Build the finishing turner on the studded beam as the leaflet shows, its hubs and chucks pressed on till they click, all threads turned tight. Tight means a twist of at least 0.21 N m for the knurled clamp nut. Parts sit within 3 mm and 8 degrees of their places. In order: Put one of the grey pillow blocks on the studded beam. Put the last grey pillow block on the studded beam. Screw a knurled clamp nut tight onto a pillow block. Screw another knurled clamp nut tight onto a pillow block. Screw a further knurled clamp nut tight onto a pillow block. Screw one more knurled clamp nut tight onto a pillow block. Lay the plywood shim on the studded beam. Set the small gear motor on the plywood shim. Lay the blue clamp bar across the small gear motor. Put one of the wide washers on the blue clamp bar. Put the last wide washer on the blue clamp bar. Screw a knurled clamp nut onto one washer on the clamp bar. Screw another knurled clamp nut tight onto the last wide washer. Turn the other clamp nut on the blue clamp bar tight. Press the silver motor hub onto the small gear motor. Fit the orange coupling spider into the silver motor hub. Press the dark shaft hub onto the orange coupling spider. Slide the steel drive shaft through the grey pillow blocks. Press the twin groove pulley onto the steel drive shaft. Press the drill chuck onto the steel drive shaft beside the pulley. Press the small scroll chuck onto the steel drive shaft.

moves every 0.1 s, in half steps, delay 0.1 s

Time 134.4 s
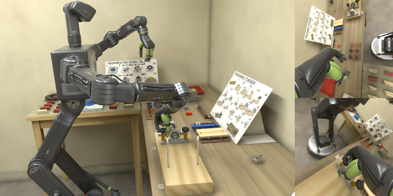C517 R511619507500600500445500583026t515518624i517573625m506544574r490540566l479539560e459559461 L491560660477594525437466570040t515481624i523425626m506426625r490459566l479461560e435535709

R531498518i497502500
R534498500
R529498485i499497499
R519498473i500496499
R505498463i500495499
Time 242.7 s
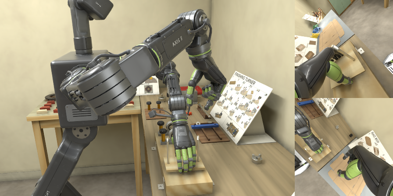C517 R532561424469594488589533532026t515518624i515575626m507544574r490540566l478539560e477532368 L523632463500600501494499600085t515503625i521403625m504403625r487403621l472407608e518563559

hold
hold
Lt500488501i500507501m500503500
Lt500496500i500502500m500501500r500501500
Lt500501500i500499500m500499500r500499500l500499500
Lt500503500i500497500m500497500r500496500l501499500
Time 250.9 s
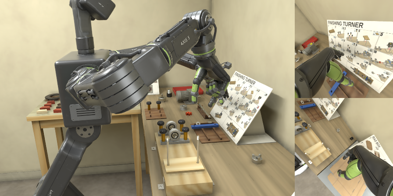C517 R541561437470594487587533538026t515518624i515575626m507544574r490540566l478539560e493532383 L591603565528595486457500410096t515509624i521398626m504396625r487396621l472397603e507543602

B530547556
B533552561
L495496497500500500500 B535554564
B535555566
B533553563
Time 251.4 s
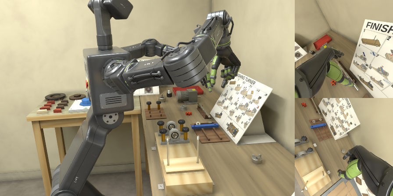C517 R566561493473594480576533556026t515518624i515575626m507544574r490540566l478539560e532532429 L585603629530595492478499402096t515509624i521398626m504396625r487396621l472397603e495543646

B531550560
B529545554
B525538546
B519530536
B514521526
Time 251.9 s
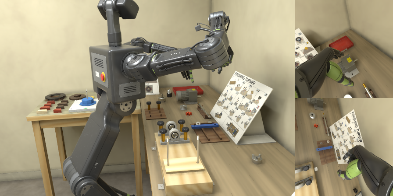C517 R575561543478594475564534569026t515518624i515575626m507544574r490540566l478539560e551532467 L569603680532595498497499400096t515509624i521398626m504396625r487396621l472397603e480543675

B508511513
L500494492
hold
hold
hold
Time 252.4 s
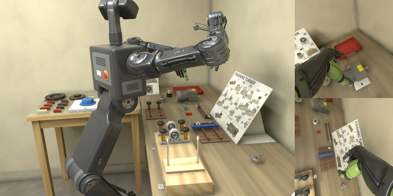C517 R576561554479594474560533573026t515518624i515575626m507544574r490540566l478539560e556532479 L563602691532595500502499400096t515509624i521398626m504396625r487396621l472397603e474543683

hold
hold
hold
hold
hold
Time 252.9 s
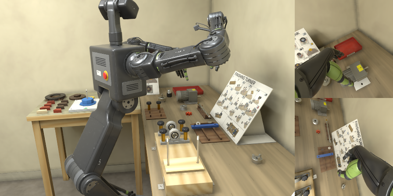C517 R577561555479594474560533573026t515518624i515575626m507544574r490540566l478539560e556532479 L563603692531595499502499400096t515509624i521398626m504396625r487396621l472397603e475543683

L497500499
L497504499
L497516499
L497528497500498500500
L496546495
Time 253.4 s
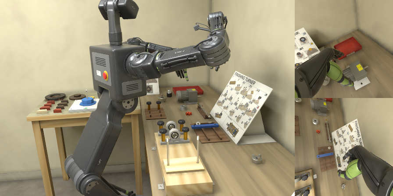C517 R576561555479594474560533573026t515518624i515575626m507544574r490540566l478539560e556532479 L563605691531595500502499400096t515509624i521398626m504396625r487396621l472397603e475544683

L496556495
L495556497
L496548499e507520496
L497534499
L498516501
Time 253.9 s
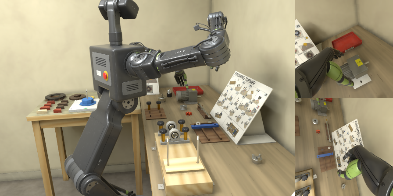C517 R576561555479594474560533573026t515518624i515575626m507544574r490540566l478539560e556533479 L563620691531595500503499400096t515509624i521398626m504396625r487396621l472397603e477552682

L496506501
L496502501
hold
hold
L497504499500498500500
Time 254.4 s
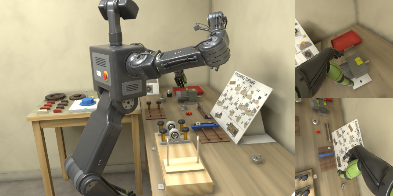C517 R576561555479594474560533573026t515518624i515575626m507544574r490540566l478539560e556532479 L563622691531595500503499400096t515509624i521398626m504396625r487396621l472397603e477553682

L497512497500496500500
L497526497500494500500
L497540499499494498500
L497550499499496498500
L500552500500498500500
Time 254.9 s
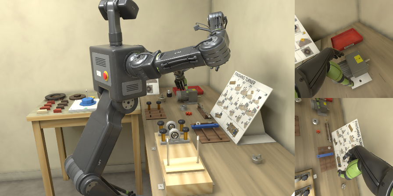C517 R576561555479594474560533573026t515518624i515575626m507544574r490540566l478539560e556532479 L563629690532595501507499400096t515509624i521398626m504396625r487396621l472397603e479558680

L498546501500498500500e514524485
L496538499
L497524499
L496516499l500501501
Ll500502501
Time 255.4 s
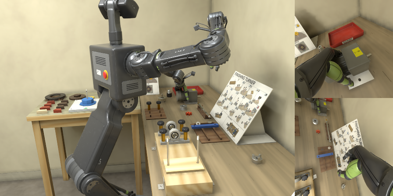C517 R577561555479594474560533573026t515518624i515575626m507544574r490540566l478539560e556532479 L563639691531595502508499400096t515509624i521398626m504396625r487396621l472396602e481563678

L499508496l499502501
Lt500486501i500509500m500512500r500512500l499500500
hold
Lt500488500i500509499m500512500r500512500
Lt500491499i500509499m500512500r500512500
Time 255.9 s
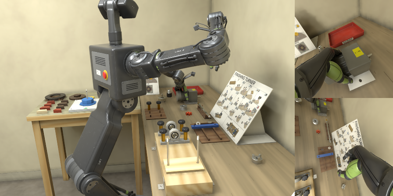C517 R576561555479594474560533573026t515518624i515575626m507544574r490540566l478539560e556532479 L563640691531595502508500400077t515499625i521406626m504406625r487406621l473395602e481563678

Lt500498500i500511500m500512500r500512500
Lt500502500i500499500m500512500r500512500
R498498501 Lt500489500i500503500m500500499r500501500l499502501
Lt501469497i500511500m500502499r500501500
L499502490t503454490i500521498m500507498r500502500l499503502
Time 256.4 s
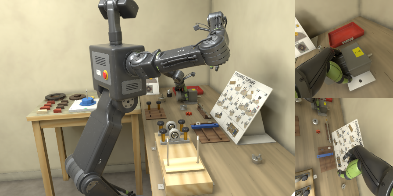C517 R576561555479594474560533573026t515518624i515575626m507544574r490540566l478539560e556532479 L563640691531595502508500400065t515494624i520413625m504416625r487418622l473395602e481563678

Lt503452488i500522498m500511498r500505499
Li500523498
Lt502455488r500506499
Ll499505503
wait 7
L498498494
L498496494
L499492496
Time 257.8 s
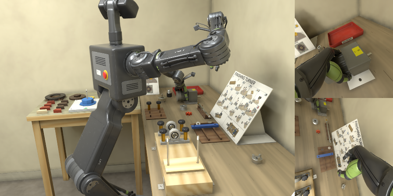C517 R577561555479594474560533573026t515518624i515575626m507544574r490540566l478539560e556532479 L563640691530595502507499400061t516491624i520413625m504416625r487417621l473395602e481563678

L499490496
L498484494
L499480496t501456488r501506500l499503502
L499468498499500496500
L499454498499504496500
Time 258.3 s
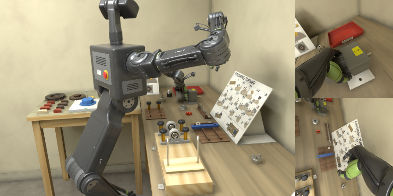C517 R577561555479594474560533573026t515518624i515575626m507544574r490540566l478539560e556532479 L563640690530595501507499400062t516491624i520413625m504416625r487417622l472395602e481563678

L499436498501512496500t503455488
L497422499501522496500
L493406498501530496500e463446530
L492412496501534497500e461446529
L492424496499536496500e458460526
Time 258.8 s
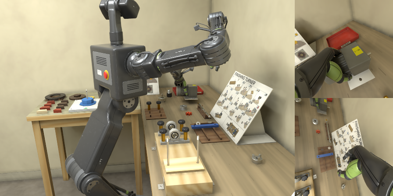C517 R577561555479594474560533573026t515518624i515575626m507544574r490540566l478539560e556532479 L562628690530595496492498400062t517491625i519412625m503416625r487417622l472395602e475555683

L494434494499538496500e459468521
L494436494501538496500e462470518
L493438490501538496500e459472517
L488436487499538496500e465480515
L488434487499538496500e468480512
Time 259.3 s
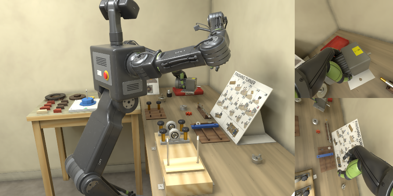C517 R577562555479594474560534572026t515518624i515575626m507544574r490540566l478539560e556532479 L561615687527595485457498410062t517491625i519412625m503416625r487418622l472395602e464547689

L487438485501536496500e473478508
L486442483501536496500e471478507
L488440481499536496500e475480506
L485440479499536496500e477484505
L485442478499538496500e480486504
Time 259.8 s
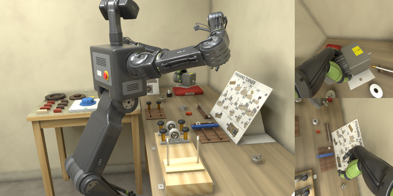C517 R577561555479594474560533573026t515518624i515575626m507544574r490540566l478539560e556532479 L557604683521595477429499430062t517491625i519412625m503416625r487418622l472395602e455542692

L483444478497538497500e478484503
L482444476497536497500e484490503
L481446474499536496500e484494503
L480448471499538496500e486494502
L480452471497536497500e488500502
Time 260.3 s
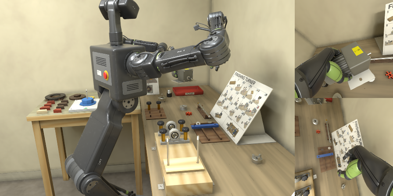C517 R577561555479594474560533573026t515518624i515575626m507544574r490540566l478539560e556532479 L553595677512595471409499459062t517491625i519412625m503416625r487418622l472395602e449539693

L480452471497536497500e494504502
L480454471497536499500e496504501
L480454469497536499500e498502501
L480456469497536499500e504508501
L478458469497536499500e508506500
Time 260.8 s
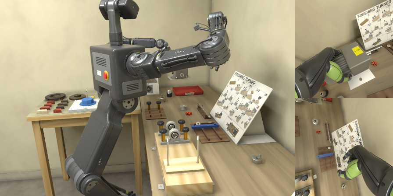C517 R577561555479594474560533573026t515518624i515575626m507544574r490540566l478539560e556532479 L546587668500595469400499497062t517491625i519412625m503416625r487418622l472395602e446541694

L477460467497538499500e510504499
L477462465497538499500e512504498
L478462463497536499500e514502498
L477464465497536499500e516502497
L477466465496536499500e518500497
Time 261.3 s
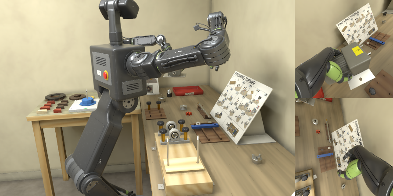C517 R577561555479594474560533573026t515518624i515575626m507544574r490540566l478539560e556532479 L540581659490595471405500532062t517491625i519412625m503416625r487418622l472395602e448542693

L477466465496536501500e515496495
L476468464498536501500e523498495
L475468462498536501500e523500495
L473470462498536501500e525498494
L473472462498538501500e523496493
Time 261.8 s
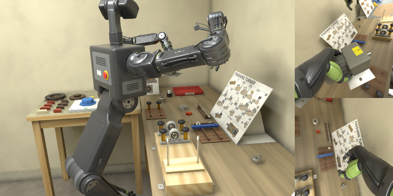C517 R577561555479594474560533573026t515518624i515575626m507544574r490540566l478539560e556532479 L533577650481595476422500563062t517491625i519412625m503416625r487418622l472395602e453542692

L475472462496536501500e527496492
L475474462496536501500e527498492
L473474462498536501500e531496490
L473478462499538503500e528492489
L473478462499538503500e530494489
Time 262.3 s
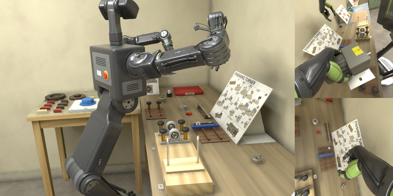C517 R577561555479594474560533573026t515518624i515575626m507544574r490540566l478539560e556532479 L527575641475595483446500584062t517491625i519412625m503416625r487418622l472395602e457542691

L473478462499536503500e530496489
L473478460499536503500e528498489
L473480460499538503500e533496485
L473482462499536503500e529498487
L473484462499536503500e533496483
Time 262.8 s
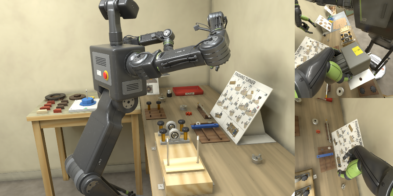C517 R577562555479594474560533573026t515518624i515575626m507544574r490540566l478539560e556532479 L519573631471595495482500598062t517491625i519412625m503416625r487418622l472395602e466542688

L472484463499536503500e533496483
L472486463499534503500e531498484
L473488462499532503500e529498485
L475494466501528502500e525498486
L479494473501518502500e516498491
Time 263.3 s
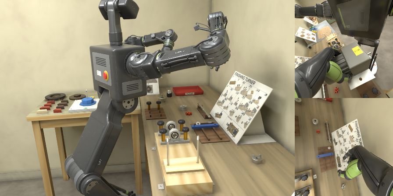C517 R577561555479594474560533573026t515518624i515575626m507544574r490540566l478539560e556532479 L512574621470595504514500599062t517491625i519412625m503416625r487418622l472395602e473542684

L486492483499508503500e509500495
Le507500496
Le505496496
hold
hold
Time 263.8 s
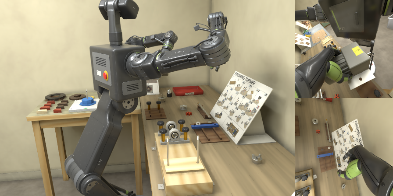C517 R577562555479594474560533573026t515518624i515575626m507544574r490540566l478539560e556532479 L510575619471595506520500598062t517491625i519412625m503416625r487418622l472395602e474542683

L497486499501500504500
hold
L497484499 B500498496
B501496489
B501493481
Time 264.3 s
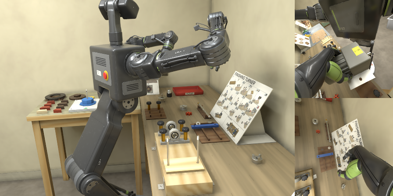C517 R577561555479594474561533572026t515518624i515575626m507544574r490540566l478539560e556532478 L510575619470595506520500598062t517491625i519412625m503416625r487418622l472395602e475542683

B501489473
B501486466
B502483458
B502481452
B502479446
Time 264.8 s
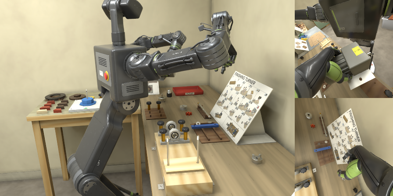C517 R579561533476594477569533564026t515518624i515575626m507544574r490540566l478539560e547532457 L521575605471595510533500594062t517491625i519412625m503416625r487418622l472395602e498542672

B501476440
B501474434
B502472430
B502471426
B502470424
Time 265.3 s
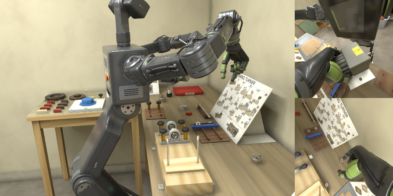C517 R576561497471594483582533547026t515518624i515575626m507544574r490540566l478539560e531532432 L535575579474595516553500585062t517491625i519412625m503416625r487418622l472395602e525542652

B502469421
B502467419
B502468419
B502468418
B501468418
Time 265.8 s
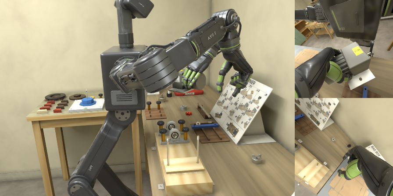C517 R559562448468594493592533521026t515518624i515575626m507544574r490540566l478539560e496532401 L546575540480595524576500565062t517491625i519412625m503416625r487418622l472395602e557542612

B501468420
B502469423
B502471426
L499486504501500502500 B502472429
B502473433
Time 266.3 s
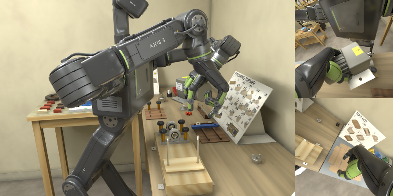C517 R529561408467594503594533492026t515518624i515575626m507544574r490540566l478539560e455532381 L543575499488595529592500539062t517491625i519412625m503416625r487418622l472395602e576542565

B502475438
B502478443
B502480449
B501483456
B501486464
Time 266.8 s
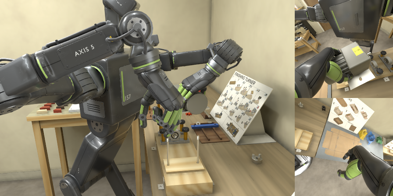C517 R498561384468594510590533471026t515518624i515575626m507544574r490540566l478539560e420532375 L533575469495595531599500517062t517491625i519412625m503416625r487418622l472395602e580542526

B501488470
B501491478
B501494486
B501498494
hold
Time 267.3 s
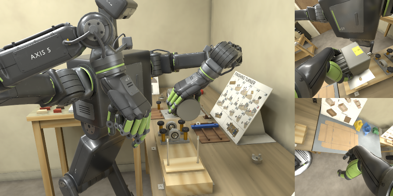C517 R483561376470594513586533462026t515518624i515575626m507544574r490540566l478539560e404532375 L526575457498595531600500507062t517491625i519412625m503416625r487418622l472395602e579542509

hold
L499484503
hold
hold
hold
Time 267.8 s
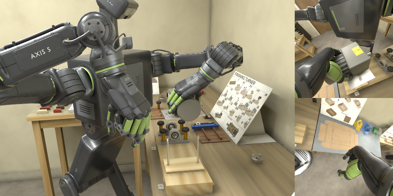C517 R483561376469594513586533461026t515518624i515575626m507544574r490540566l478539560e404532375 L527575458497595531600500507062t517491625i519412625m503416625r487418622l472395602e579542509

hold
hold
L499486503
L498490501503502501500
L499504498503506501500
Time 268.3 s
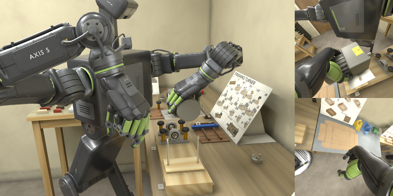C517 R483561376470594513586533461026t515518624i515575626m507544574r490540566l478539560e404532375 L526575457498595531600500507062t517491625i519412625m503416625r487418622l472395602e579542508

L499518496503506501500
L499536496503504501500
L499548498503504501500
L500552500e501532496
L500544500500502500500e499524498
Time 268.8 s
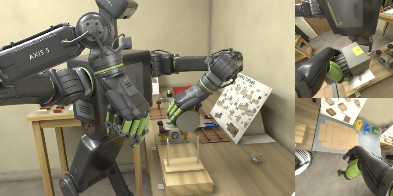C517 R483561376470594513586533461026t515518624i515575626m507544574r490540566l478539560e404532375 L527586456498595532600501502062t517491625i519412625m503416625r487418622l472395602e579549506

L499526503e500512500
L499508503e500506500
L498492501e499500496
L498486501e498498494
Le498496494
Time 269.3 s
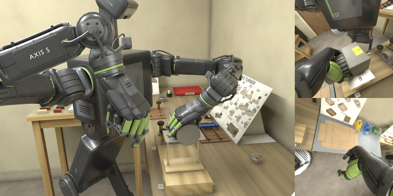C517 R483561376470594513586533461026t515518624i515575626m507544574r490540566l478539560e404532375 L527596456498595531600501502062t517491625i519412625m503416625r487418622l472395602e579554506

Le498496494
Le498496494
Le498494494
hold
hold
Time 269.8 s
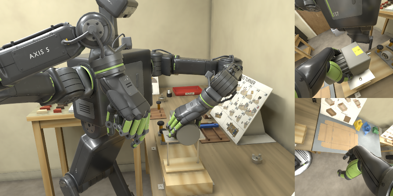C517 R483561376470594513586533461026t515518624i515575626m507544574r490540566l478539560e404532375 L527596456498595531600501502062t517491625i519412625m503416625r487418622l472395602e579554506

hold
L498486501
L498488501
L498492501503500501500
L499494503
L499494503
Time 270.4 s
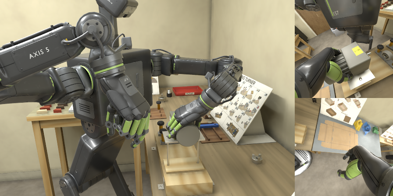C517 R483561376470594513586533461026t515518624i515575626m507544574r490540566l478539560e404531375 L527597456498595532600502502062t517491625i519412625m503416625r487418622l472395602e579554506

L499496503502500499500
L498496501
L498494501
L500494500
L501492502
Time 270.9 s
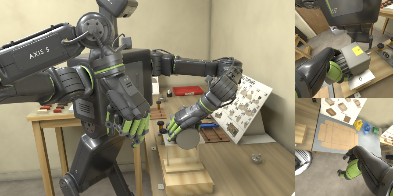C517 R483561376470594513586533461026t515518624i515575626m507544574r490540566l478539560e404531375 L526600456498595532600501502062t517491625i519412625m503416625r487418622l472395602e579556506

L499488503
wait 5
L499486503
hold
hold
hold
L499486503
L499492503
L499496503
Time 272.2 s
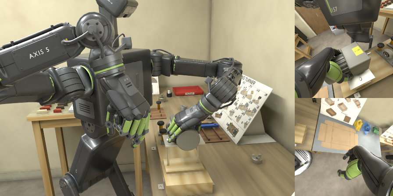C517 R483561376470594513586533461026t515518624i515575626m507544574r490540566l478539560e404531375 L527601456498595532600501502062t517491625i519412625m503416625r487418622l472395602e579557506

L499498503
L499502503
L497506505
L499482503502500499500
hold
